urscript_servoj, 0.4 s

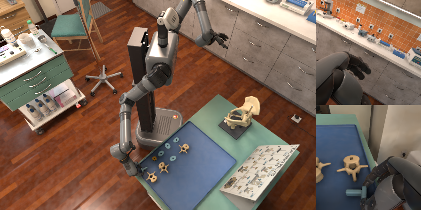R joints -46 10 69 102 74 -65 3, 28 -665 20, 41 28 -87, 38 -92 -11, 8, tips 16 31 123, 25 67 125, 6 44 67, -13 40 60. L joints -42 136 64 137 -116 100 7, 457 239 355, 86 2 -51, 3 -100 0, 72, tips 17 -2 123, 28 -91 124, 6 -90 125, -17 -91 121. Torso joints 661. Base. Camera 269 -1070 1389, -14 55 -82, 98 20 -3
servoj([-0.7971, 0.1803, 1.2001, 1.7848, 1.2866, -1.1422, 0.0477]) # right
rq_move(235) # right
set_thumb([0.016, 0.031, 0.123]) # right
set_index([0.025, 0.067, 0.125]) # right
set_middle([0.006, 0.044, 0.067]) # right
set_ring([-0.013, 0.040, 0.060]) # right
servoj([-0.7342, 2.3690, 1.1169, 2.3825, -2.0316, 1.7424, 0.1192]) # left
rq_move(64) # left
set_thumb([0.017, -0.002, 0.123]) # left
set_index([0.028, -0.091, 0.124]) # left
set_middle([0.006, -0.090, 0.125]) # left
set_ring([-0.017, -0.091, 0.121]) # left
set_torso([0.661])
set_base([0.000, 0.000, 0.0000])

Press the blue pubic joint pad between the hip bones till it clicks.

servoj([-0.8034, 0.1831, 1.2059, 1.7966, 1.2907, -1.1499, 0.0582]) # right
rq_move(255) # right
set_thumb([0.018, 0.038, 0.122]) # right
set_index([0.025, 0.059, 0.123]) # right
set_middle([0.006, 0.045, 0.064]) # right
set_ring([-0.013, 0.041, 0.057]) # right
servoj([-0.7342, 2.3705, 1.1175, 2.3819, -2.0308, 1.7428, 0.1198]) # left
set_thumb([0.017, -0.003, 0.123]) # left
set_index([0.027, -0.091, 0.124]) # left
set_middle([0.006, -0.091, 0.125]) # left
set_base([0.000, 0.000, 0.0001])
